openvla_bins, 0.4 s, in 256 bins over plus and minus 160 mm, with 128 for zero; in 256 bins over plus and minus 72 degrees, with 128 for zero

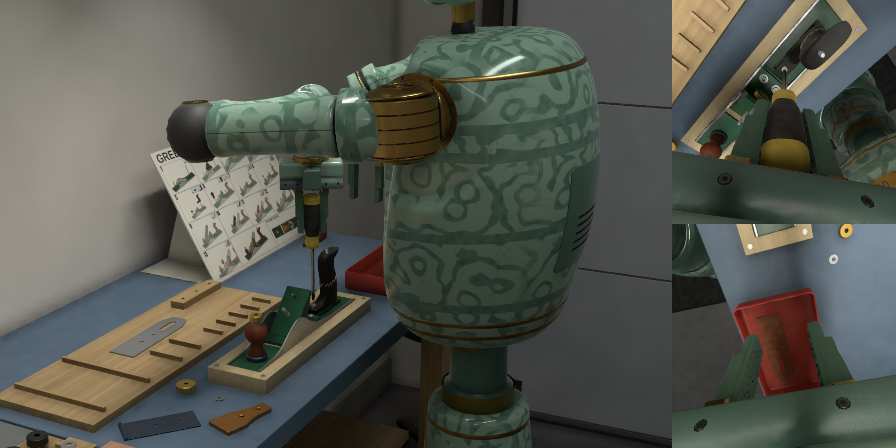R 59 -59 1951, -2 96 29, -89 -14 43, 42. L -43 2 1783, 1 95 30, 100 -3 5, 29. Base. Camera 1616, 0 -95 -30

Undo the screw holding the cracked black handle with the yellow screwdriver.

128 128 128 128 128 128 98 127 128 129 128 212 155 44 128 128 128
